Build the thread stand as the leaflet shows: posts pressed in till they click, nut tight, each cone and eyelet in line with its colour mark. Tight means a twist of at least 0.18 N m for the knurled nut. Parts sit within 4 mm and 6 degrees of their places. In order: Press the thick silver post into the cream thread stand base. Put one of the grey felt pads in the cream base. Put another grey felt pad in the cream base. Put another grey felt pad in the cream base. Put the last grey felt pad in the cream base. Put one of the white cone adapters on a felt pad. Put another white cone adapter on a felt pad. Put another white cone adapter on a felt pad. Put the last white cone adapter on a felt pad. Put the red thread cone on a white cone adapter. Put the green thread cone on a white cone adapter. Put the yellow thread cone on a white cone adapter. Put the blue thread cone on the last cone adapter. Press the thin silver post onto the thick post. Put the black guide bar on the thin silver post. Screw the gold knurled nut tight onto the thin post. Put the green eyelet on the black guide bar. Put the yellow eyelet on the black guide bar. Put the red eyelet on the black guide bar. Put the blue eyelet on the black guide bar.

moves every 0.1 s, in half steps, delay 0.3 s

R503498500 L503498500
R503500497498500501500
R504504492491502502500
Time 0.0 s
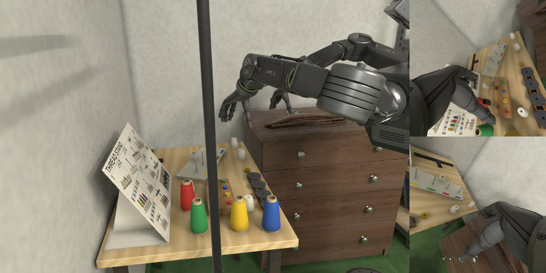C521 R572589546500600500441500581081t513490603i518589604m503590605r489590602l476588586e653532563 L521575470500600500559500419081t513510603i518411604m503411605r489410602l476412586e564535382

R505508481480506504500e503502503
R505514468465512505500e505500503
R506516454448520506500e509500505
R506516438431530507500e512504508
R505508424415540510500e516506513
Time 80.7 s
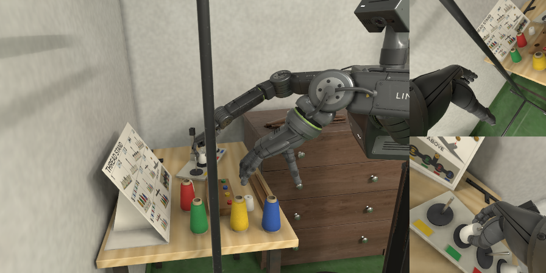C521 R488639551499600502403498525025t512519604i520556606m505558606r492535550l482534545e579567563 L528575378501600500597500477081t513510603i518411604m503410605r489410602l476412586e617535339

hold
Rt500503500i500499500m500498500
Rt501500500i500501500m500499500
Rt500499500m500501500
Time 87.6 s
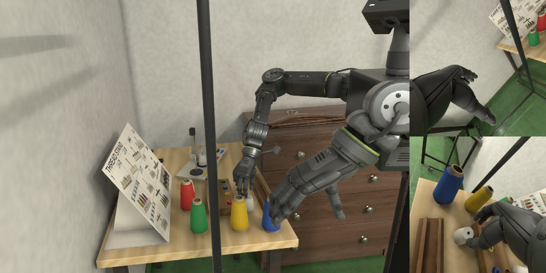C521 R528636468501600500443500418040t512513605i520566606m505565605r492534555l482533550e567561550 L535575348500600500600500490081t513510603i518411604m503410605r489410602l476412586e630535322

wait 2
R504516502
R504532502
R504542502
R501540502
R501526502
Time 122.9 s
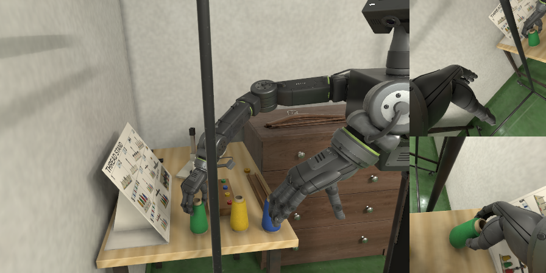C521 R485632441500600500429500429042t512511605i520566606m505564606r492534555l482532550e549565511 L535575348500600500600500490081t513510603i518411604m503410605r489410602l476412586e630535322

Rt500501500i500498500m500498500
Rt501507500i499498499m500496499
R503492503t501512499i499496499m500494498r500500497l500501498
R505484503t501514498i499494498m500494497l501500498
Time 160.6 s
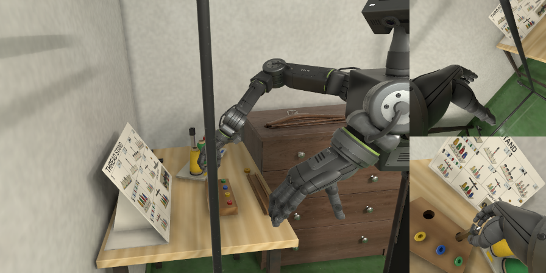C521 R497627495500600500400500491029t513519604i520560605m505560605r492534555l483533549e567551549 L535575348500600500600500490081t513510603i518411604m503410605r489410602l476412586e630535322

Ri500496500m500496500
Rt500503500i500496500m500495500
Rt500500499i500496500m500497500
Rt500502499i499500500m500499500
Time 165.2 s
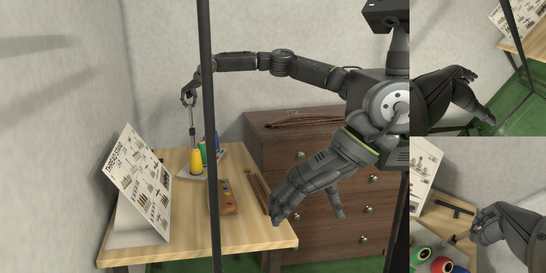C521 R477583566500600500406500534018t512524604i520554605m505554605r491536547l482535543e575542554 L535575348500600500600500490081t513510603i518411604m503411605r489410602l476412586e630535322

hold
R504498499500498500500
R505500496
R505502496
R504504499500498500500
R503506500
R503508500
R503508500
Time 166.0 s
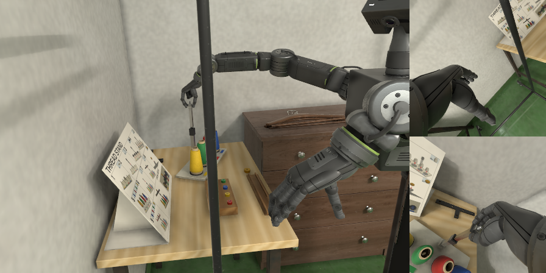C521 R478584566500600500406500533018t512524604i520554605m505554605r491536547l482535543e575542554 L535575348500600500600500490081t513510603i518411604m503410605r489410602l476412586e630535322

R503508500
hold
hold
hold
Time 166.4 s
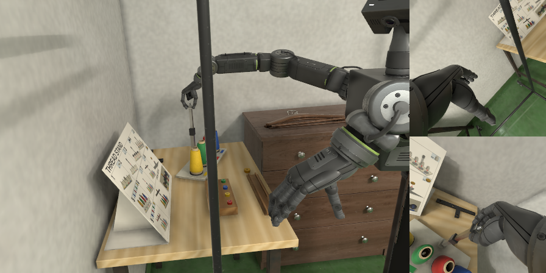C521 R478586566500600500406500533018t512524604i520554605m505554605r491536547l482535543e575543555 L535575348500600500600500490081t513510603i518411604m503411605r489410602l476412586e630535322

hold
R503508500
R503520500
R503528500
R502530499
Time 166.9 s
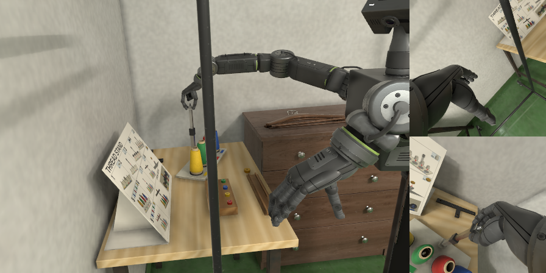C521 R478586566500600500406500533018t512524604i520554605m505554605r491536547l482535543e575543555 L535575348500600500600500490081t513510603i518411604m503410605r489410602l476412586e630535322

R502526499
R503518500
R503510500
hold
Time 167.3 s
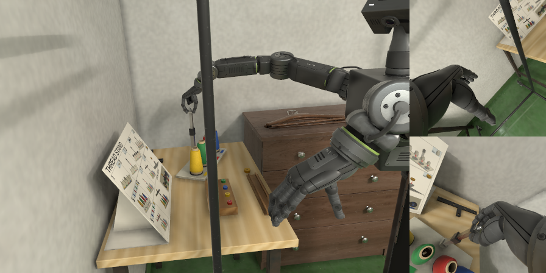C521 R477592566500600500406500533018t512524604i520554605m505554605r491536547l482535543e575545555 L535575348500600500600500490081t513510603i518411604m503410605r489410602l476412586e630535322

hold
R501504502500500500500
R503504500
hold
hold
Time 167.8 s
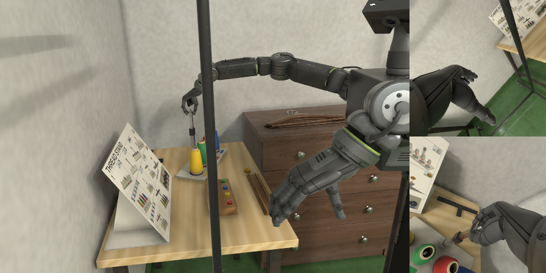C521 R478592566500600500406500533017t512524604i520554605m505554605r491536547l482535543e575546555 L536575348500600500600500490081t513510603i518411604m503411605r489410602l476412586e630535322

hold
R503498500
R503494500
R503492500
hold
R503494500
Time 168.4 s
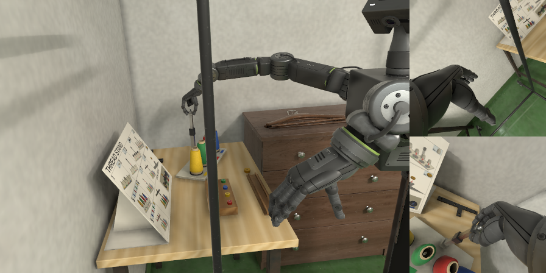C521 R478592566500600500406500533017t512524604i519554605m505554605r491536547l482535543e575546555 L535575348500600500600500490081t513510603i518411604m503410605r489410602l476412586e630535322

Rt502512497
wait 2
Rt500506498i500497499m500497498
Rt499500500i500501500m500500501
Rt500499500m500501500
Rt500499500i500502500m500502500
Rt500498500i500502500m500502499
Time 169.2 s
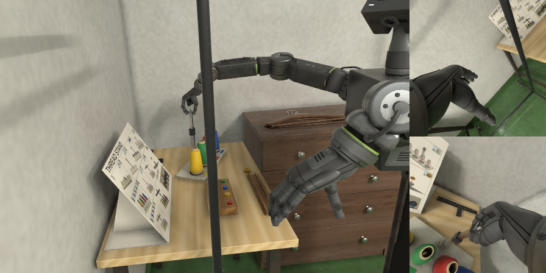C521 R477592566500600500406500533019t512523604i520555605m505555605r491536547l482535543e575545555 L535575348501600500600500490081t513510603i518411604m503410605r489410602l476412586e630535322

R503500500t500497500i500503500m500503500
Rt500496500i500503500m500504500r500499501l500500501
Rr500498503
Ri500502500r500499505l500499503
Rl501498505
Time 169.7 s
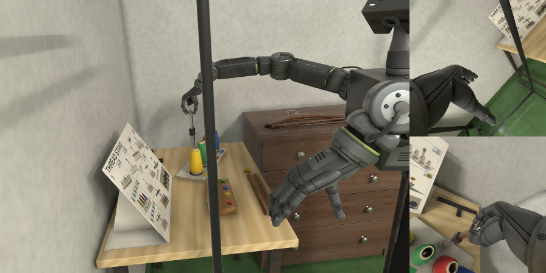C521 R478591566500600500406500533026t512520605i520558605m505559605r492535547l482535543e575545555 L535575348500600500600500490081t513510603i518411604m503410605r489410602l476412586e630535322

R503494500r500500502e497490497 L503494500
R503482500r500501503l500500503e497478497 L503482500e497484500
R503464500l500500501e497462497 L503464500e497468500
R503446500r500500502l500500501e497452497 L503448500e496458498
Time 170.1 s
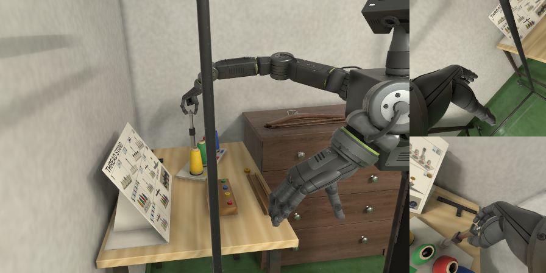C521 R478592566500600500406500533030t512518605i520560605m505560605r492534552l482533547e575545555 L535575348500600500600500490081t513510603i518411604m503411605r489410602l476412586e630535322

R503434500r500500501l500500501e497444497 L503434500e496450498
R503436500e497444497 L503436500e496446498
R502440499r500499501l500500501e499446498 L503440500e497444500
R502444499e499446498 L502444499e497444500
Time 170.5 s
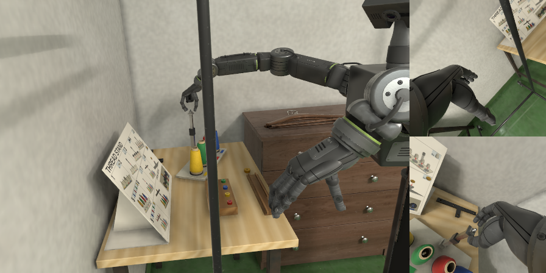C521 R478584566500600500406500533030t512518605i520560605m505560605r492535554l482533549e575537555 L536567348500600500600500490081t513510603i518411604m503410605r489410602l476412586e630528322

R503450500e499448498 L502450499e497444500
R503464500e499456498 L503464500e497452500
R503482500 L503482500
hold
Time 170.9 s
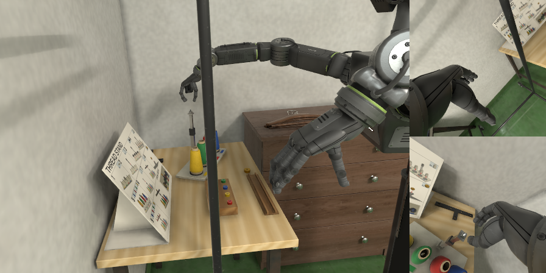C521 R478575566500600500406500533030t512518605i520560605m505560605r492534555l482533550e575528555 L535558348501600500600499490081t513510603i518411604m503410605r489410602l476412586e630519322

hold
hold
hold
hold
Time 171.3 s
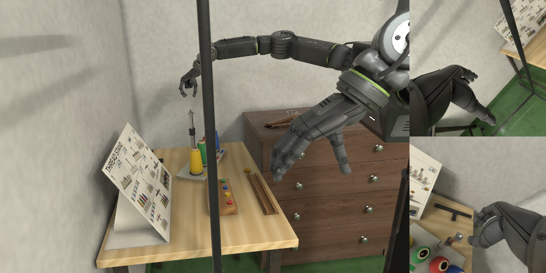C521 R478572566500600500406500533030t512518605i520560605m505560605r492534555l482533550e575525555 L535555348501600500600499490081t513510603i518411604m503410605r489410602l476412586e630515322

R509498505500504500500
R516498510500508500500
R528498521500514500500
R542498533500520500500
R556498547500530500500
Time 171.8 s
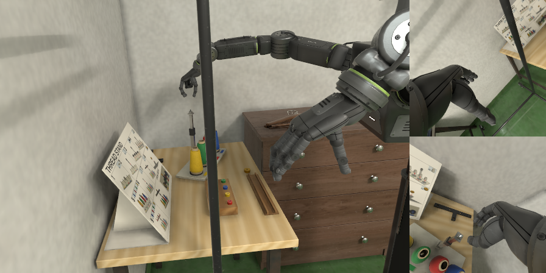C521 R478572567500600500406500535030t512518605i520560605m505560605r492534555l482533550e576524556 L535555348500600500600500490081t513510603i518411604m503410605r489410602l476412586e630515322

R570500557500538500500
R579502565500544500500
R583506567500546500500
R584512568500546500500
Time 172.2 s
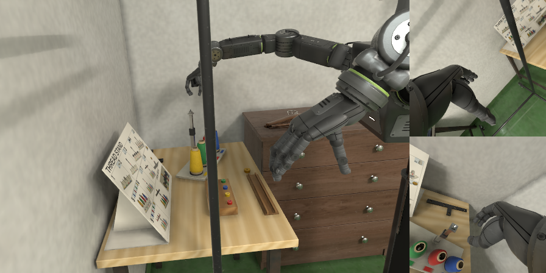C521 R487572574500600500413500549030t512518605i520560605m505560605r492534555l482533550e583523561 L535555348501600500600500490081t513510603i518411604m503410605r489410602l476412586e630515322

R584520568500546500500
R583530567500548500500
R580538566500548500500
R577546563500548497500
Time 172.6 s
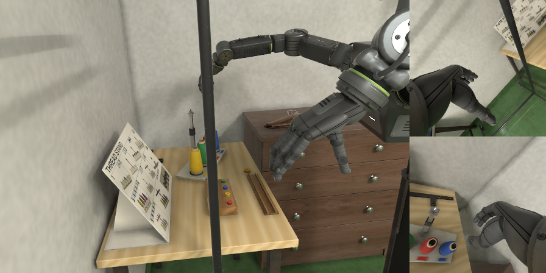C521 R500574585499600500429499571030t512518605i520560605m505560605r492534555l482533550e594525567 L536555348500600500600500490081t513510603i518411604m503411605r489410602l476412586e630515322

R576550562500548497500
R575554560500548497500
R575556560500548500500
R575556560500548500500
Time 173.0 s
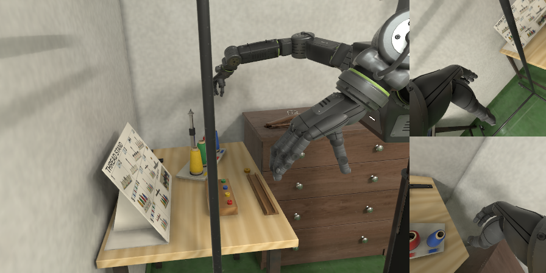C521 R514581596499600500452500588030t512518605i520560605m505560605r492534555l482533550e601529571 L536555348500600500600500490081t513510603i518411604m503411605r489410602l476412586e630515322

R572556560500546500500
R571554558502544499500
R567550554502542499500
R559544547502538499500
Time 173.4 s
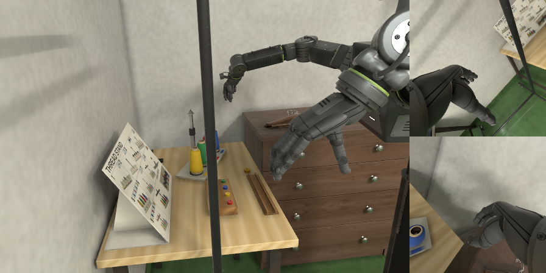C521 R528592608499600500482500598030t512518605i520560605m505560605r492534555l482533550e606533573 L536555348500600500600500490081t513510603i518411604m503411605r489410602l476412586e630515322

R549536538500530500500
R534524526500522500500
R523514515500514500500
R512506508
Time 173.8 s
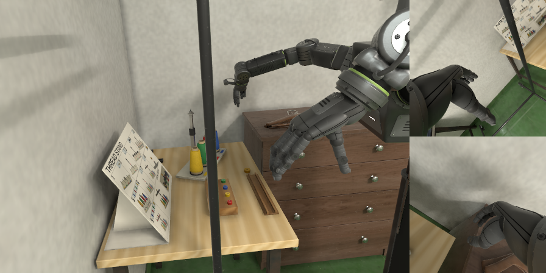C521 R536599616500600500501500600030t512518605i520560605m505560605r492534555l482533550e608536573 L536555348500600500600500490081t513510603i518411604m503410605r489410602l476412586e630515322

hold
R503500500
hold
hold
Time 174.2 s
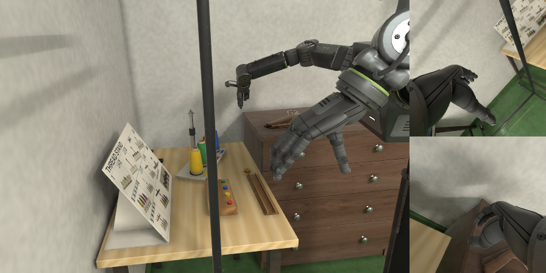C521 R539601618500600500508500600030t512518605i520560605m505560605r492534555l482533550e608536573 L535555348500600500600500490081t513510603i518411604m503410605r489410602l476412586e630515322

B501498503
B502494511
B505488523
B508481536
B511475547
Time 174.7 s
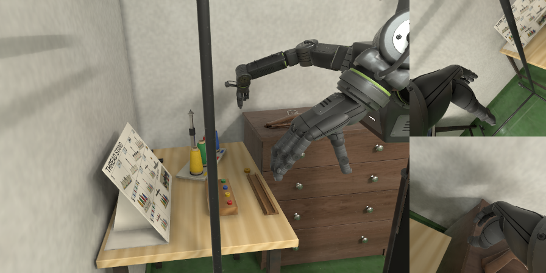C521 R536601617500600500506500600030t512518605i520560605m505560605r492534555l482533550e606536574 L537555348500600500600500492081t513510603i518411604m503410605r489410602l476412586e631515323

B513470556
B515466563
B517463570
B519461574
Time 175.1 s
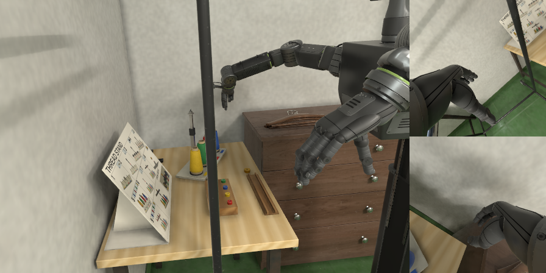C521 R510601613500600500493500600030t512518605i520560605m505560605r492534555l482533550e585536579 L547555346500600500600500505081t513510603i518411604m503411605r489410602l476412586e644515334

B519460577
B519460576
B518461574
B517464570
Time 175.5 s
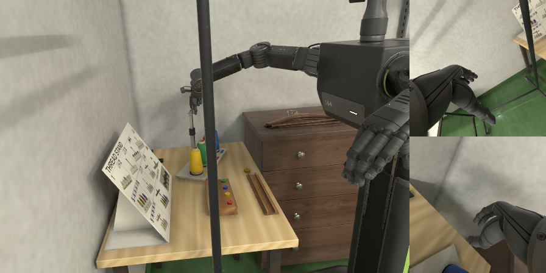C521 R469601598500600500471500596030t512518605i520560605m505560605r492534555l482533550e549536581 L564555346500600500596500527081t513510603i518411604m503410605r489410602l476412586e661515355

B515467564
B513471555
B511476545
L504500499 B508481535
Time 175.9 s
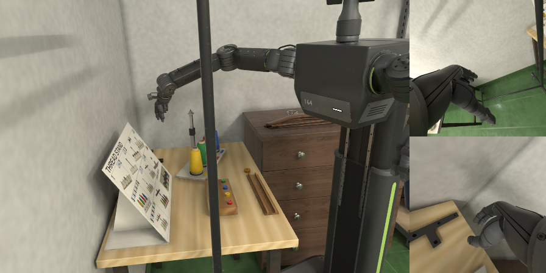C521 R434602575500600500451500587030t512518605i520560605m505560605r492534555l482533550e516536576 L580554349500600500588500547081t513510603i518411604m503410605r489410602l476412586e673515378

B505488523
B502494511
hold
hold
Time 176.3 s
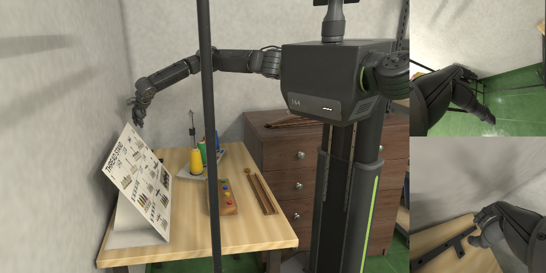C521 R417602560500600500442500581030t512518605i520560605m505560605r492534555l482533550e499536571 L587554352500600500582500557081t513510603i518411604m503410605r489410602l476412586e677515391

hold
hold
hold
hold
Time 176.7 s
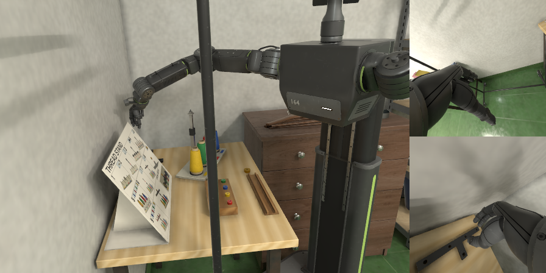C521 R417601560500600500442500581030t512518605i520560605m505560605r492534555l482533550e498536570 L588555352500600500582500557081t513510603i518411604m503411605r489410602l476412586e677515392

hold
hold
R505504503500502500500t500497500i500503500m501503500
R508514506500506500500
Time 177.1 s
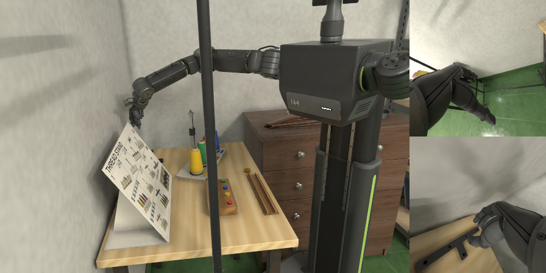C521 R417602560500600500442500581030t512518605i520560605m505560605r492534555l482533550e498536570 L588555352500600500582500557081t513510603i518411604m503410605r489410602l476412586e677515392

R515532516500514500500
R522548524500520500500m500501500
R531570534500530500500
R537588542500538500500
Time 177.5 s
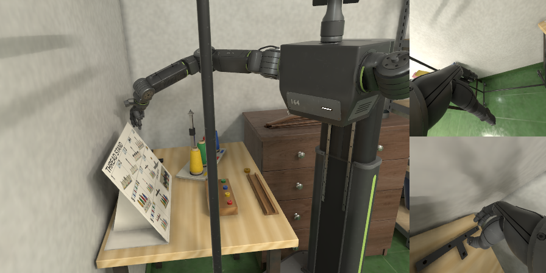C521 R418604561500600500444500583035t512516605i520563605m506563605r492534555l482533550e498537570 L588555352500600500582500557081t513510603i518411604m503411605r489410602l476412586e677515392

R539604545500544500500
R537614542500546500500
R532616536500544500500
R526610528500538500500e479562452
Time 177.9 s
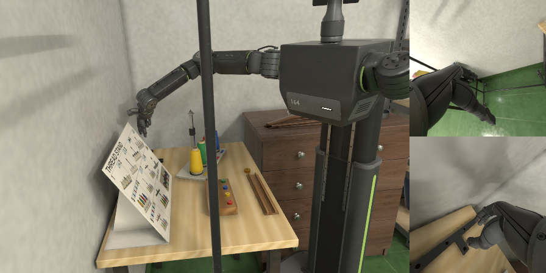C521 R424618567500600500462500593036t512515605i520563605m505563605r492534555l482533550e497541569 L588555352500600500582500557081t513510603i518411604m503410605r489410602l476412586e677515392

R521596519500530500500
R516580513500522500500
R509554505501514502500
R505534503
